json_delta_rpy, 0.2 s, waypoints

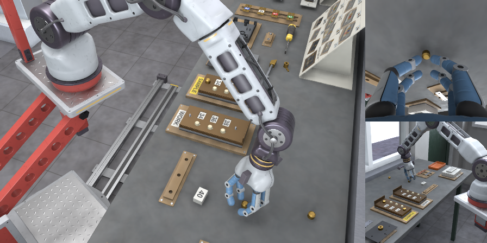R 326 -643 33, -25 2 -97, -10 -100 0, 17, tips 19 -16 147, 18 17 147, -18 17 147, -18 -17 147. Base. Camera -115 -864 830, 49 49 -72, 71 -70 1

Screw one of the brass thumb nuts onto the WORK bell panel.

{"arm": {"grip": 0.07, "thumb": {"thumb_x": 0.0, "thumb_y": 5.0, "thumb_z": 0.0}, "index": {"index_x": 0.0, "index_y": -5.0, "index_z": 0.0}, "middle": {"middle_x": 0.0, "middle_y": -5.0, "middle_z": 0.0}, "ring": {"ring_x": 0.0, "ring_y": 5.9, "ring_z": 0.0}}, "base": {"forward": -0.1, "left": -0.1, "turn_left": 0.0}}
